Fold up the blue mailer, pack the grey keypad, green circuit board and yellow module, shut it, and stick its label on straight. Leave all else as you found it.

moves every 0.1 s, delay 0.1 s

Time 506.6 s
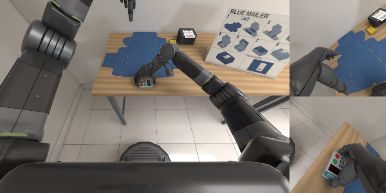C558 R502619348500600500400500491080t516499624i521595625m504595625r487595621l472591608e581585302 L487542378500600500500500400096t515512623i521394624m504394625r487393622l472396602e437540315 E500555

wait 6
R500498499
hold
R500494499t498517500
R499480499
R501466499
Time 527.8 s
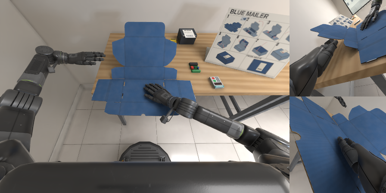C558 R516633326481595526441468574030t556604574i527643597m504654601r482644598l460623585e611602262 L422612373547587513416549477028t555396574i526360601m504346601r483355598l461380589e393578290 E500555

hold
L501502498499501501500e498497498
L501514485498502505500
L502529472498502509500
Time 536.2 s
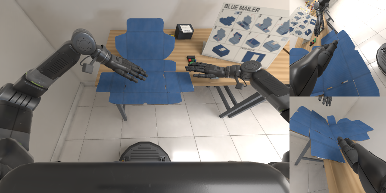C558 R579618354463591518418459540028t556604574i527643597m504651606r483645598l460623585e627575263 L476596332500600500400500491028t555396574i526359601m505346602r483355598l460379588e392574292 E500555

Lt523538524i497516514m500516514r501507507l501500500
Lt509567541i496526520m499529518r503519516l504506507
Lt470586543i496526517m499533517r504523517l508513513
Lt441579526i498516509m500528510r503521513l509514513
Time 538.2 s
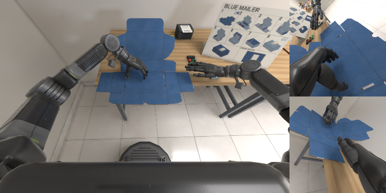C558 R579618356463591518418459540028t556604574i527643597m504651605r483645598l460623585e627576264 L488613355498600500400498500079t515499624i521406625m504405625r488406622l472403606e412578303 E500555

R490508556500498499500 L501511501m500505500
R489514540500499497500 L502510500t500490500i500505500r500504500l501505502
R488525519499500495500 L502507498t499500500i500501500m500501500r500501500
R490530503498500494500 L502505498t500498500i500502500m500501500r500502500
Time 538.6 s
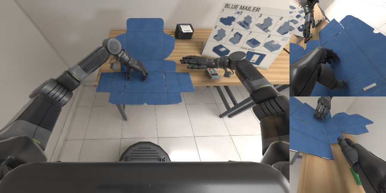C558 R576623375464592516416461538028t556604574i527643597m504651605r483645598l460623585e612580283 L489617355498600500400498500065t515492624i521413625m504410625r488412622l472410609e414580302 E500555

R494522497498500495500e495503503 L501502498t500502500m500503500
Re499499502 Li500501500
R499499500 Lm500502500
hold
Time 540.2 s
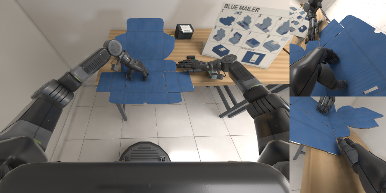C558 R574630376469594514415466539029t556604574i527643597m504651605r483645598l460623585e609581287 L490618356500600501400500500064t515494624i521414625m504415625r488413622l473411609e414581303 E500555

R473502495500499500500 L497512498
R470499487500497500500 L497513498
R478493480 Li500499501
R482487475500498500500 Lm500497502
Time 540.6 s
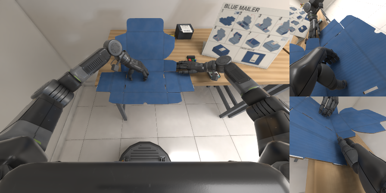C558 R566631372469594514414466537028t556604574i526643597m504651605r483645598l460623585e609583286 L490618356500600501400500500064t515494624i521414625m504415625r488413622l473411609e414581303 E500555

R482482474 Lt499498500
R479481476i501501499e518490483
R474485478500501500500 Li500498500m500496501
R469492479500507500500
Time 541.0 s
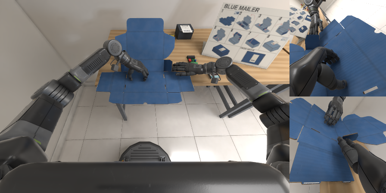C558 R559625363469594513414466537028t556604574i525643597m504651605r483645598l460623585e617581278 L490618356501600501400501500064t515493624i521414626m504415625r488413622l473411609e414581303 E500555

R466498480500514500500i502501499
R470502484500517500500i502501499 Lm500496501
R474502489500517500500
R478503492500517500500i499499501
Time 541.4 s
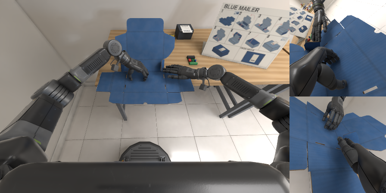C558 R547624356472594519422467552029t556604574i528644596m503651605r483645598l460623585e622578273 L490618357501600501400501500064t515493624i521414626m504414625r488413622l473411609e414581303 E500555

R477503492500516501500i499499501m502503496 Lm500496501
R481502492500514501500m502503495
R488501492500510500500m502504495
R502500491500503500500m502504494
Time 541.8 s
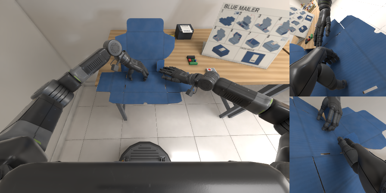C558 R539625353476594524434466567029t556604574i527643597m504651605r483645598l460623585e622578272 L490618356501600501400501499064t515493624i521413626m504414625r488413622l473411609e414581303 E500555

R517498488500494500500m501503494e513486487 Li500499499m500496501
R530497486500488499500m501503494e517478482
R535496483500485499500m500503494e517482477 Lt500499501
R538495480500485501500m500503495e514492471 Lm500495502
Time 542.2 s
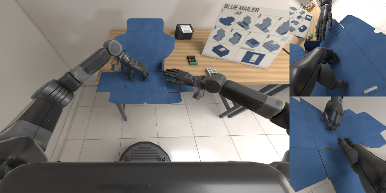C558 R547625347475594523429466561030t556604574i527643597m505653603r483645598l460623585e626575267 L490618356500600501400500499065t515493624i521413625m504414625r488413622l473411609e414582303 E500555

R540496476501484503500m499502497
R543497471502483505500 Li500500501
R544500466504484507500
R542504460504487508500m500502498
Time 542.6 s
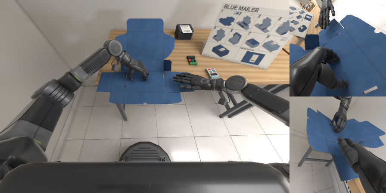C558 R563623337466592518419461544029t556604574i527643597m504652604r483645598l460623585e632571254 L490618357500600501400500499064t515493625i521413625m504414625r488413622l473411609e414581303 E500555

R538509456503490507500m500503497 Li500502500m500498501
R528511462502493505500 Lt500495500i500504500m500501500
R517511472501496504500m500503497 Lt501490500i500507500m500502500
R509510480501498503500 Lm500502500
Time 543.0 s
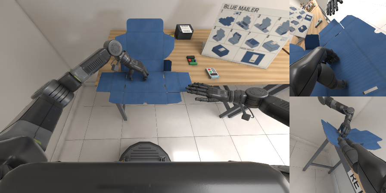C558 R576626322456588518418452532030t556604574i527643597m504654602r483645598l460623585e636563242 L490618357500600501400500499064t515493625i521414625m504415625r488413622l473411609e414581304 E500555

R508510482500498502500 Li500506500
R507510483500498502500m500498502e501496493 L497514499t501491499
R503518480501498504500e498513488 Li500505500m500501500
R493537475503499508500e491544478 Lt501493499
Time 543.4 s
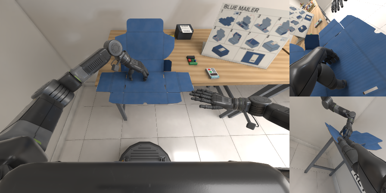C558 R579630314452586518419449529030t556604574i527643597m504654601r483645598l460623585e636560239 L490618357500600501400500500063t515492624i521414625m504415625r488413622l473411609e414581304 E500555

R481549475503499510500e481567471 Lt500495500i500503500
R468542483502500508500e476567474 Lt500497500i500502500m500500501
R454525495501500504500e474556481 Lt500498501m500499501
R441513502e476544491 Lt500499501i500501501
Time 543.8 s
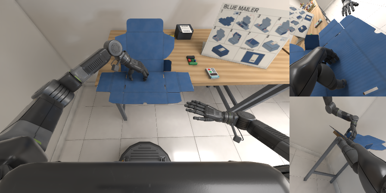C558 R570646306442579521426438526030t556604574i527643597m504653602r483645598l460623585e630581230 L490618357500600501400500500061t515491624i521414625m504416625r488413622l473411609e414581304 E500555

R435504505
R437498506 L496514499t500501500
R442495506500501500500 Li500501500
R451493505500502500500e493511513
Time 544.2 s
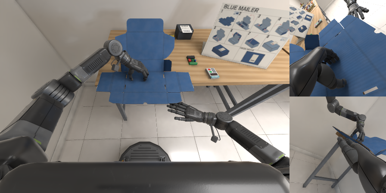C558 R546648307442579521426438526030t556604574i527643597m504653602r483645598l460623585e622595229 L490618357500600501400500500061t515490624i520414625m504415625r488413622l473411609e415581304 E500555

R462493503
R479495502
Li501500500
Lm500498500
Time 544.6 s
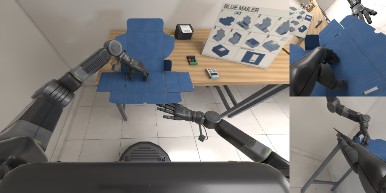C558 R533645308443579522426438528030t556604574i527643597m504653602r483645598l460623585e620598233 L490618357500600501400500500061t515490624i520414625m504415625r488413622l473411609e415581304 E500555

Lt500502500
hold
hold
R499501502
R499502503
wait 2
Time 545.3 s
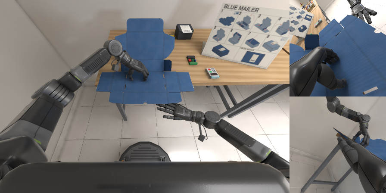C558 R533646308442579522426438528030t556604574i527643597m504653602r483645598l460623585e620599234 L490618357500600501400500499061t515490624i521413625m504415624r488413622l473411609e415581304 E500555

hold
R495488500499501499500
R492476500499502497500
R493466501498502495500
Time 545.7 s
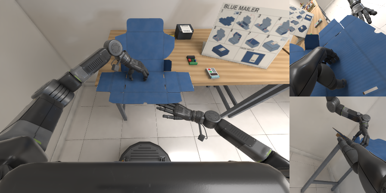C558 R533643308443579522426439529030t556604574i527643597m504653602r483645598l460623585e620598234 L490618357500600501400500499061t515490624i521413625m504415624r488413622l473411609e414581304 E500555

R497463502497502493500
R500461506496502491500r500502498
R502460511496502489500
R503463518497502489500r500501498l499505494
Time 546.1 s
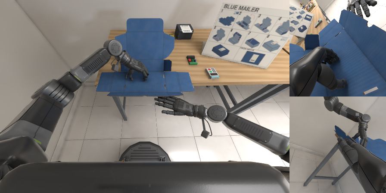C558 R532631309453586519421449534030t556604574i527643597m504653602r483645598l462618591e629584242 L490618357500600501400500499061t515490624i521414625m504415624r488413622l473411609e414581303 E500555

R503468523497501489500l497507492
R503476528496501489500r500499500l496507492e497494525
R504482532495501489500l495507492
R503490534495501489500
